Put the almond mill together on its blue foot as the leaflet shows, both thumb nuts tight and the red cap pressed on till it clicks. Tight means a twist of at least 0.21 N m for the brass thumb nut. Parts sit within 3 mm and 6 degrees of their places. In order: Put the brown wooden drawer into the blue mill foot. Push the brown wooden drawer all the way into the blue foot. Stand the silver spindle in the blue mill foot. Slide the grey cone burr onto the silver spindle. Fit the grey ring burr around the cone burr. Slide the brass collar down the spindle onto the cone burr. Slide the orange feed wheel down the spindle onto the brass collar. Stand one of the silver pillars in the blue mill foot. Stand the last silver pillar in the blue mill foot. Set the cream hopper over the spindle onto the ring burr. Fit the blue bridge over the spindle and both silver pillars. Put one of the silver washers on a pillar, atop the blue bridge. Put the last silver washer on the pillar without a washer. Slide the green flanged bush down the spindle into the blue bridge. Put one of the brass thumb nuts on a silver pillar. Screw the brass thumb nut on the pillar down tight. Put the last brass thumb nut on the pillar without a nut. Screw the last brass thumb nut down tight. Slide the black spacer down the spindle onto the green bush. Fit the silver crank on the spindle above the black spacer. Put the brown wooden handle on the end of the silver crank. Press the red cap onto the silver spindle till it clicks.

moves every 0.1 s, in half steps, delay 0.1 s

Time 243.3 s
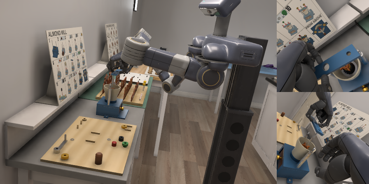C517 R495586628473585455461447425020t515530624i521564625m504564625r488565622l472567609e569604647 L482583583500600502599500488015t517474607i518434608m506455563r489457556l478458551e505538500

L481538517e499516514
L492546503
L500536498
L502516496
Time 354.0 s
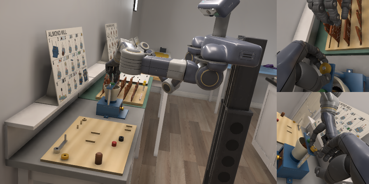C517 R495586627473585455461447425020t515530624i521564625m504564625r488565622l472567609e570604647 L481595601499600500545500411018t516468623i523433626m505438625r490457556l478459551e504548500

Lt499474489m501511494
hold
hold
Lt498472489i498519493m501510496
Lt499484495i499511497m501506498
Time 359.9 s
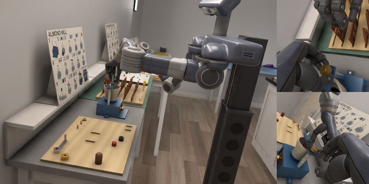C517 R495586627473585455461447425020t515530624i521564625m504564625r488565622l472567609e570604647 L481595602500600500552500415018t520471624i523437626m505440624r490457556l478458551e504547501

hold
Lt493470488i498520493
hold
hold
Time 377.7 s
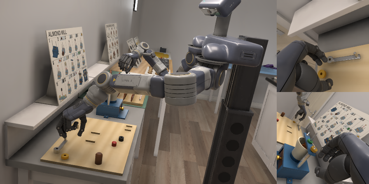C517 R495586627473585455461447425020t515530624i521564625m504564625r488565622l472567609e570604647 L454620466500600500593499537039t515480624i524426626m506426625r490460566l478461560e541552429

L492522440500476502500e502516500
L498512468498486502500
L499502492498496500500
hold
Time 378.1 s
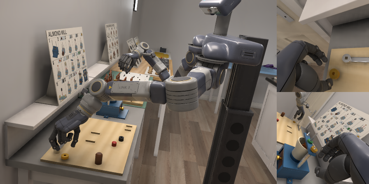C517 R495586627473585455461447425020t515530624i521564625m504564625r488565622l472567609e570603646 L452623457500600500588500548039t515480624i524426626m506426625r490460566l478461560e542554429

hold
hold
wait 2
L502496500
L502496502
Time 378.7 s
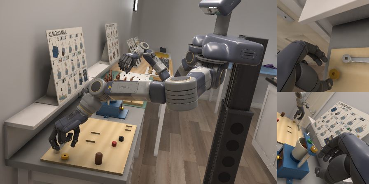C517 R495586627473585455461447425020t515530624i521564625m504564625r488565622l472567609e570603646 L452623458500600500588500547039t515480624i524426626m506426625r490460566l478461560e541554429

hold
hold
hold
L502518500
L504534498
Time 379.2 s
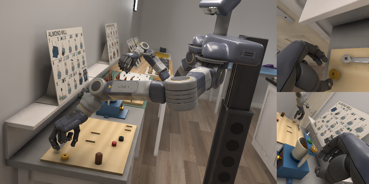C517 R495586627473585455461447425020t515530624i521564625m504564625r488565622l472567609e570603646 L452623458500600500588500547039t515480624i524426626m506426625r490460566l478461560e541555429

L504536498
L502532500
L502528502e494514504
L502522500e492508505
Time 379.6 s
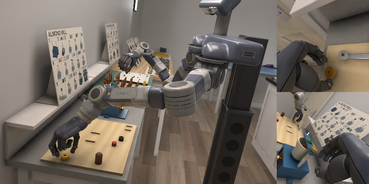C517 R495586627473585455461447425020t515530624i521564625m504564625r488565622l472567609e570604647 L452631458500600500588500547039t515480624i524426626m506426625r490460566l478461560e541559430

hold
hold
hold
Lt500495500i500506500m500505500
L502500500
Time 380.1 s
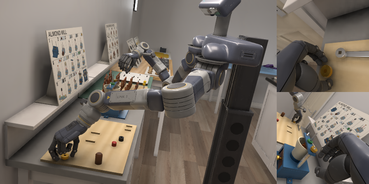C517 R495586627473585455461447425020t515530624i521564625m504564625r488565622l472567609e570604647 L452633458500600500588500547039t515480624i524427626m506426625r490460566l478461560e541559430

Li500506500m500505500
Lt500496500i500506500m500505500
Li500506500m500505500
Lt500496500i500507500m500505500
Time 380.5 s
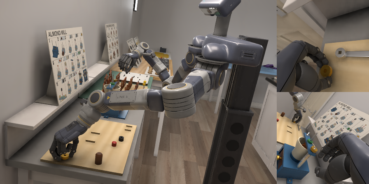C517 R495586627473585455461447425020t515530624i521564625m504564625r488565622l472567609e570604647 L452633458500600500588500547027t515475624i524434626m506432625r490460566l478461560e541559430

Lt500501500i500502499m500505500
Lm500505500
Lm500506500
Lt500495499i499503499m500501499
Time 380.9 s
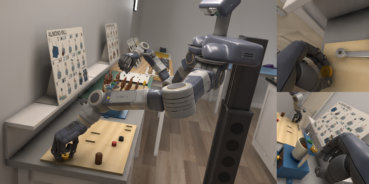C517 R495586627473585455461447425020t515530624i521564625m504564625r488565622l472567609e570604647 L452633458500600500588500547023t515476625i524437625m506439626r490460566l478461560e541559430

Lt501488498i499506499m500502498r500499498l501500498
Lt501486497i499507499m500503498r500500497
Lr500500497l501499497
Lm499505498r500500497
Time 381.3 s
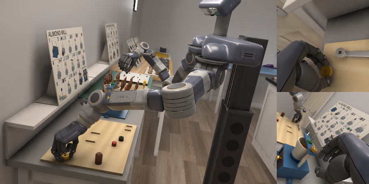C517 R495586627473585455461447425020t515530624i521564625m504564625r488565622l472567609e570604647 L452633458500600500588500547021t515474624i524438626m507438625r490460564l479461558e541559430

Lr500500497l501500497
Lr500500497l500500498
hold
L502486500r500499497l500500498
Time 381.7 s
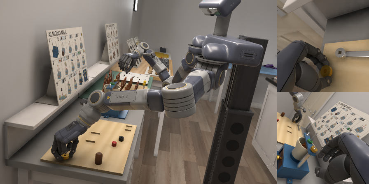C517 R495586627473585455461447425020t515530624i521564625m504564625r488565622l472567609e570604647 L452633458500600500588500547021t515473624i524438626m506439625r490460561l479460555e541559430

L502460502
L505448518i498508497r500499497l500499498
L511452545e484474507
L517460571e477476512
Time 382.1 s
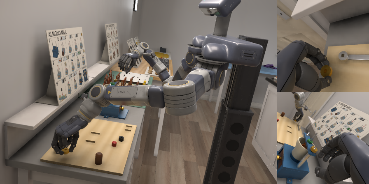C517 R495586627473585455461447425020t515530624i521564625m504564625r488565622l472567609e570604647 L453626460500600500588500548020t515474624i524438626m506439625r490459557l479460552e540555430

L520460587t501488497r499499499l500499499e465480521
L521460595e458482527
L521460597t501487497r500498499l500499499e452482534
L521460597t501485497i499509498m500506498e453484538
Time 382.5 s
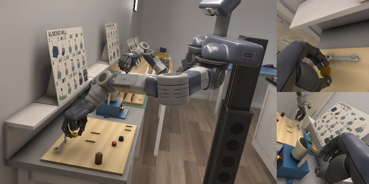C517 R495586627473585455461447425020t515530624i521564625m504564625r488565622l472567609e570604647 L457617480500600500588500547020t515474624i524438625m506439625r490458556l478459551e532550435

L521460597t501484496i499509497e451486542
L523462597t502484496i498510497e449486548
L523462597m500507497e448482556
L521460597e448486562
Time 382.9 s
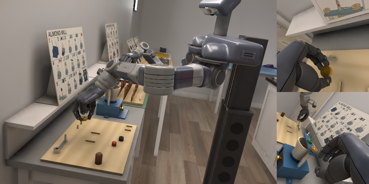C517 R495586627473585455461447425020t515530624i521564625m504564625r488565622l472567609e570604647 L462609501500600500588500548020t514473624i524438626m506439625r490457556l478458551e521547446

L521460597e451484568
L521460595e453484574
L523460595e457486577
L523460595e462486583
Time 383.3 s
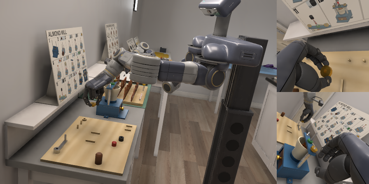C517 R495586627473585455461447425020t515530624i521564625m504564625r488565622l472567609e570604647 L466601520500600500588500547020t514473624i524438626m506439625r490457556l478458551e513544457

L523460595e468484585
L521460595e474482586
L521460595e480480590
L523462595e489470593
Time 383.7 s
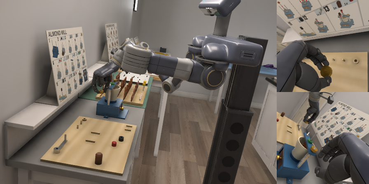C517 R495586628473585455461447425020t515530624i521564625m504564625r488565622l472567609e570604647 L471591544500600500588500547020t514473624i524438626m506439625r490457556l478458551e505539481

L523464595e497462594
L521472593e503472592
L521486591
L517504573
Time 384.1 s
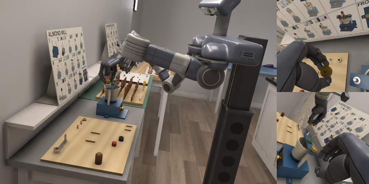C517 R495586628473585455461447425020t515530624i521564625m504564625r488565622l472567609e570604647 L476585565500600500588500547020t514473624i524438626m506439625r490457556l478458551e506534502

L511522541
L505522516
L502510502
hold
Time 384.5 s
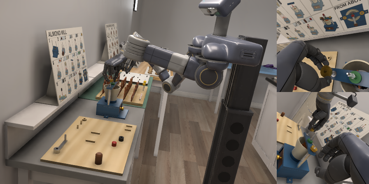C517 R495586628473585455461447425020t515530624i521564625m504564625r488565622l472567609e570604647 L478588574500600500588500548020t514473624i524438626m506439625r490457556l478458551e506537509

L504498498
hold
hold
hold
